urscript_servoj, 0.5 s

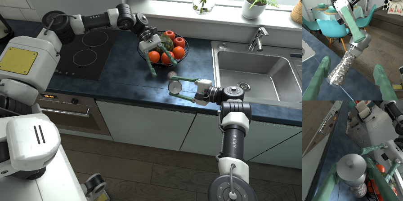R joints 132 9 -106 51 -10 70 -163, 688 98 170, -34 88 -33, 32 44 84, 55. L joints 142 41 -108 68 -36 64 -129, 717 202 175, -2 -88 -48, -98 11 -16, 100. Torso joints 326. Camera 312 -226 769, 34 44 -83, 80 -60 1
servoj([2.2998, 0.1569, -1.8425, 0.8869, -0.1680, 1.2164, -2.8523]) # right
rq_move(142) # right
servoj([2.4759, 0.7231, -1.8869, 1.1935, -0.6285, 1.1095, -2.2473]) # left
rq_move(49) # left
set_torso([0.326])

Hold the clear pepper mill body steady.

servoj([2.3163, 0.1916, -1.8813, 0.8994, -0.0736, 1.1134, -2.4594]) # right
rq_move(161) # right
servoj([2.2284, 0.9029, -1.6168, 1.5323, -0.4526, 0.6550, -1.9979]) # left
